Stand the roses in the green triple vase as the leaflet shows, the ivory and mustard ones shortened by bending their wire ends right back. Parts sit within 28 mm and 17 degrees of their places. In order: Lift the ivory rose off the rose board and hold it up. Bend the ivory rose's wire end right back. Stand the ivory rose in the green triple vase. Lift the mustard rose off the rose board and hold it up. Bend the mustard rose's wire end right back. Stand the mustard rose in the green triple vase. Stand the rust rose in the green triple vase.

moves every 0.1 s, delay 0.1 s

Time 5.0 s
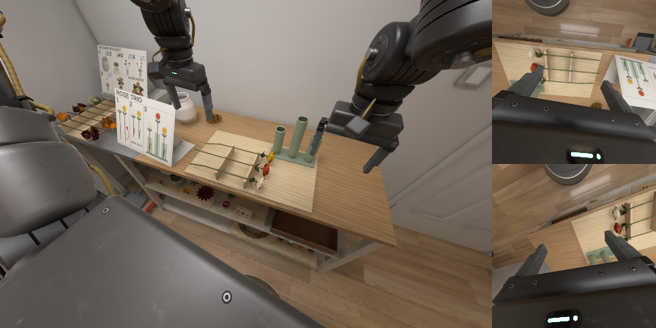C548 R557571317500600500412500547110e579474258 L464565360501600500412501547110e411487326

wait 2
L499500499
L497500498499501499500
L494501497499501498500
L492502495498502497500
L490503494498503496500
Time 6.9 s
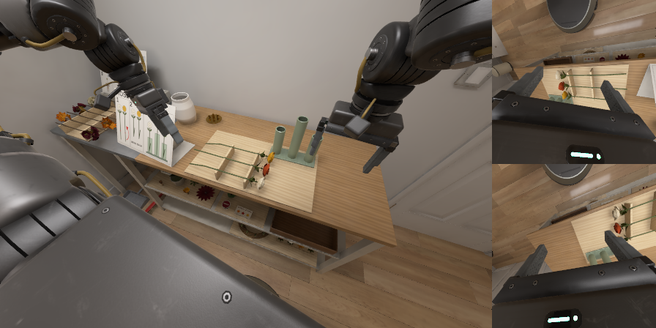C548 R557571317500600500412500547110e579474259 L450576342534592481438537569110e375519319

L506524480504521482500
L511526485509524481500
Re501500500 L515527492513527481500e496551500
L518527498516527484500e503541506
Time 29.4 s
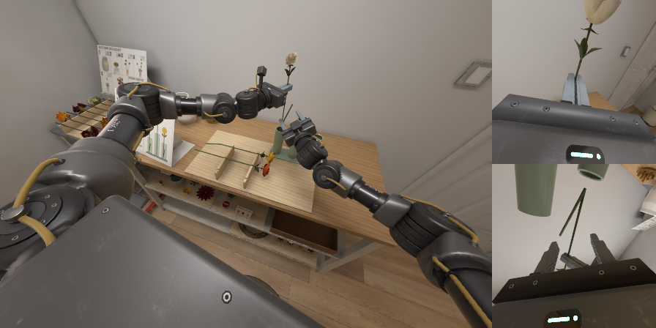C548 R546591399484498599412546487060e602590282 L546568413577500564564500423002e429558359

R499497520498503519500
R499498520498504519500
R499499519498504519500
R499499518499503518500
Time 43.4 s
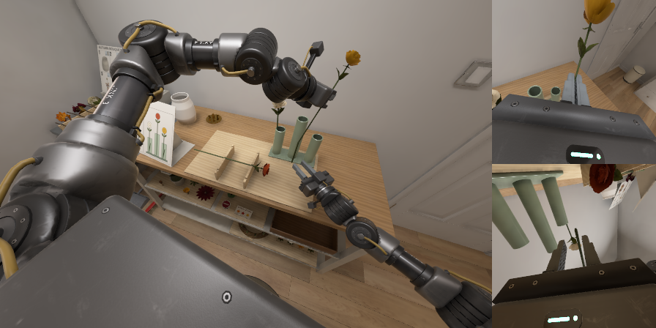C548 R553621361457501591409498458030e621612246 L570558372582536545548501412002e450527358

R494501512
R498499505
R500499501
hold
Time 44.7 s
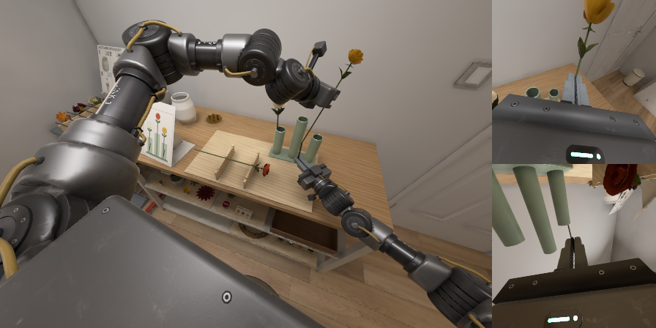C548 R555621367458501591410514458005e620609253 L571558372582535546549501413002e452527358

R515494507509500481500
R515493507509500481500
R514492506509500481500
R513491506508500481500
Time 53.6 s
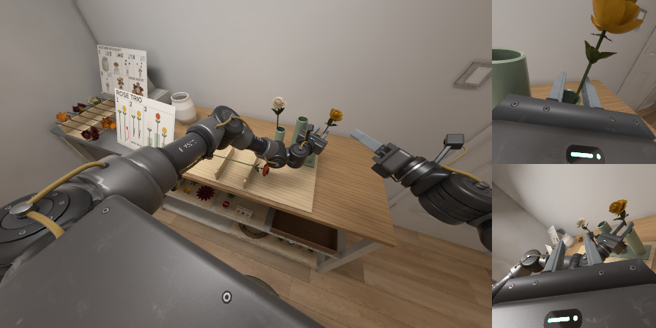C548 R576567339458502591578551536036e652550235 L588610398569501573573506431030e485572351

L487499487500501502500e488497507
L476500480500503506500e472496512
L468501475500506512500e460489516
L462502474500508516500e455478517
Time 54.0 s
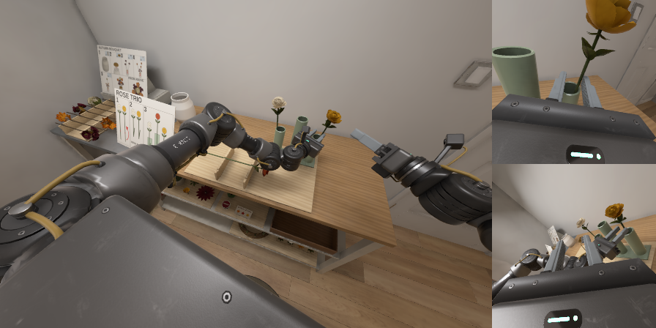C548 R576567339457501591578551536036e652550235 L579610390571507570569512428030e474570355

L461503475500508518500e454480515
L460505477501508519500e451483511
L458506479501509519500e453481509
L456506483500509518500e458473507
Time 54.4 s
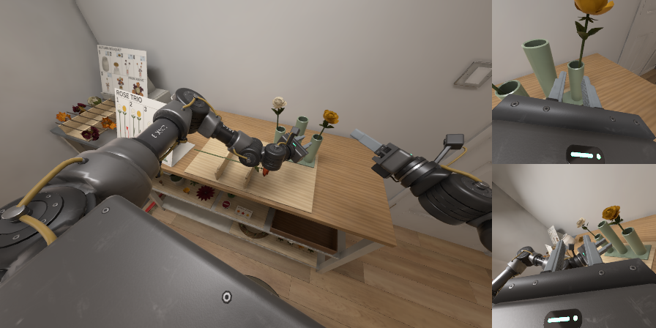C548 R576567339457502591578551536036e652550235 L565612382574523563557528422030e460564360

L454508484500508519500e460472504
L454509486500507519500e457480500
L454511488500507520500e461482499
L454512491500507520500
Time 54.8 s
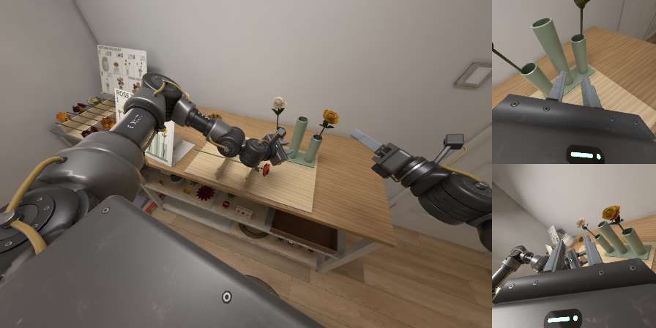C548 R576567339457501591578551536036e652551235 L546615375572542555539541417030e442555361

L454513493500507520500e470482496
L455513495500506520500e475484496
L456515496501506520500e483481496
L458515498501506521500e489483497
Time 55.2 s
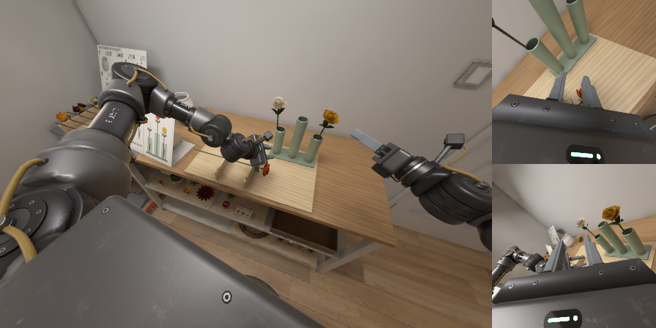C548 R577567339458502591578551536036e653550235 L526621372561562548515551415030e428545359

L460516500500505521500e490491497
L464516502500505520500e497491499
L467517503500505520500
L471518505500504521500e514490502
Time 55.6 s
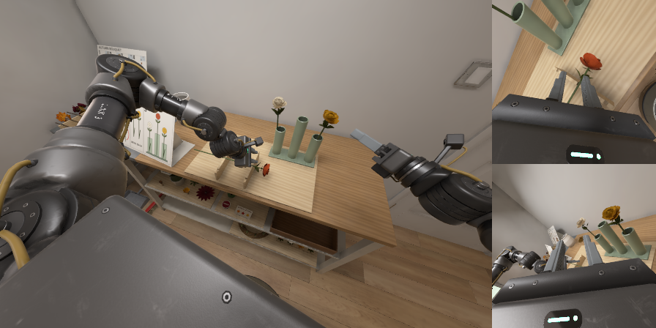C548 R577567339458502591578551536036e653550235 L512627372548576545497553415030e425543358

L476518506500504521500e520497504
L482518506500503520500e526500505
L487516506500503518500e530499505
L492513506500502515500e530498504
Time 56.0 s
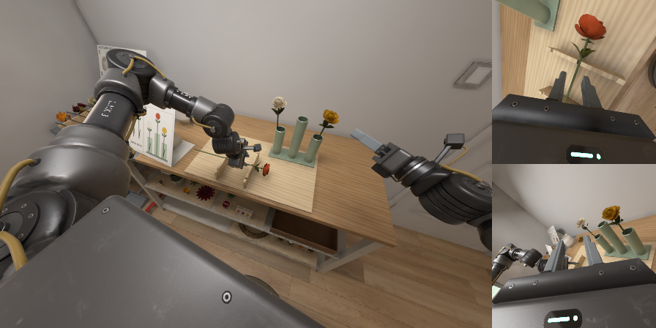C548 R576567339458502591578551536036e652550235 L503634375527586543477549416030e431541359

L496510505500502511500e524496502
L499506502500501506500e516497501
L500502501500500503500e509501501
Le502500500
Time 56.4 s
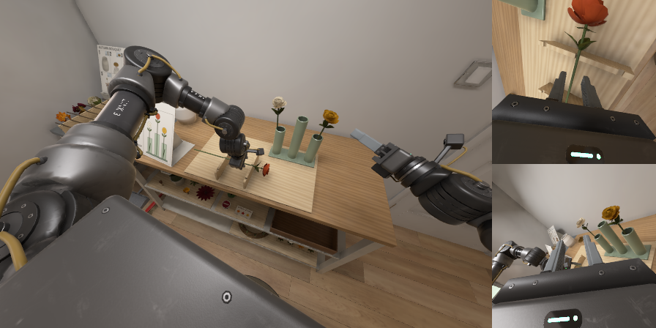C548 R576567339458501591578551536036e652550235 L502638376516589542469545417030e441540361

L499500500
hold
L500502501
L502514506
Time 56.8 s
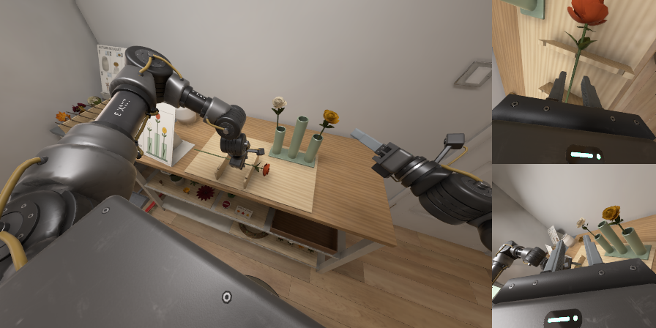C548 R576567339458502591578551536036e652550235 L502638376516589542469545416030e442540361

L504526512
L504527512e502524502
L503520510e496525501
L501510505
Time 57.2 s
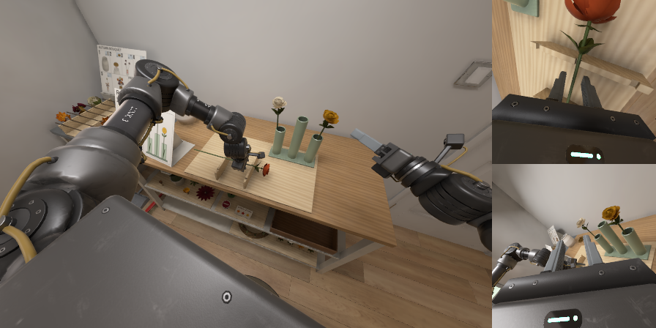C548 R576567339458502591578551536036e652550235 L503647380516589542469545416030e443547361

L500503501
hold
hold
hold
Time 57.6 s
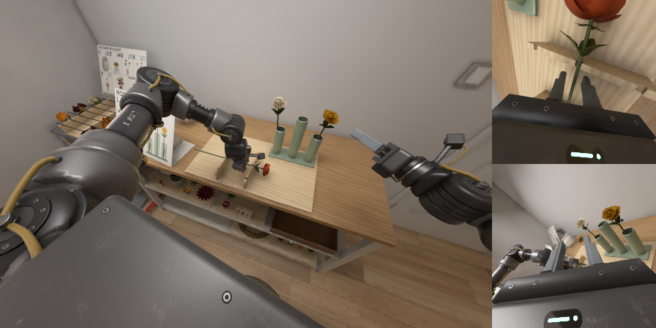C548 R576567339458501591578551536036e652550235 L503649381516589542469545416030e442551361

L500500500500500500470
hold
hold
hold
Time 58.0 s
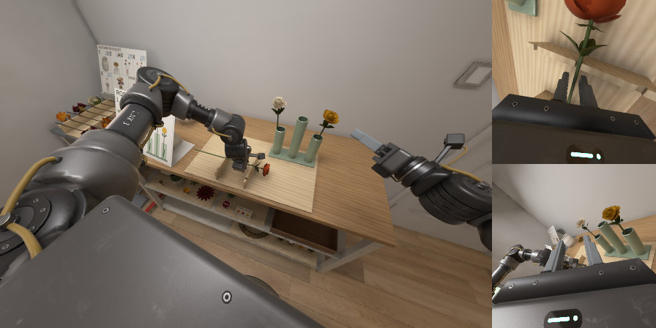C548 R577567339458502591578551536036e653550235 L503649381516589542469545416013e442551361

hold
hold
L500494500
L500483500500500499500
L503467500500499496500
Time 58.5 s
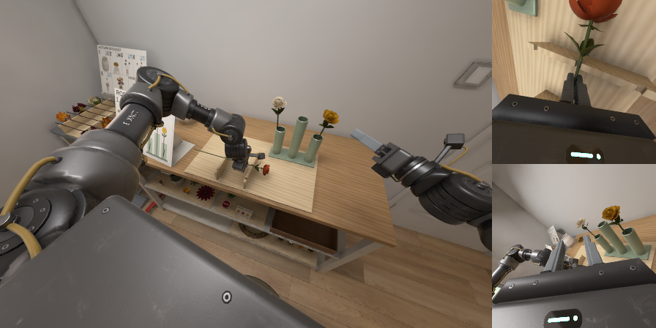C548 R576567339458502591578551536036e652550235 L503648381516589542469545416004e442550361

L506453500501498491500
L509445500501497488500
L512443500501497485500e474472493
L515443500500496484500
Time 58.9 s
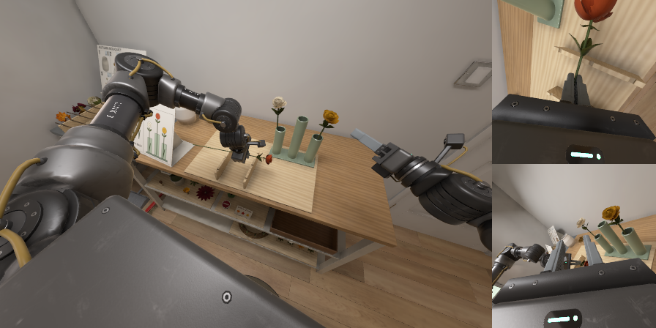C548 R576567339457501591578551536036e652550235 L506630381524587544476549416003e434541360

L518443501500496483500
L519444502500496484500
L520444502501495484500
L522443502501495484500
